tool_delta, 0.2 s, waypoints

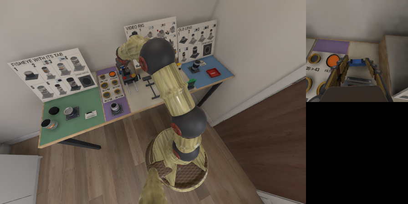R -269 639 712, -29 82 49, 86 0 52, 58. Base. Camera 713, 0 87 49, 100 0 0

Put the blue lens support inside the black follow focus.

R500500500500500500460
